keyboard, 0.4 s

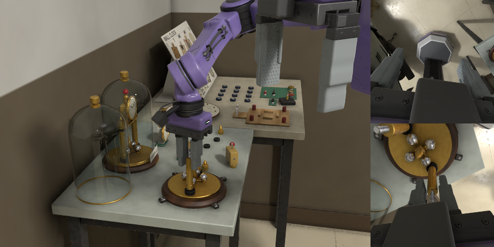R 2 444 870, 0 100 0, 84 0 -54, 24. L 121 136 446, 0 100 0, -44 0 90, 94. Base. Camera 551, -1 37 93, 100 2 0

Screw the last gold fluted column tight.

R> q7
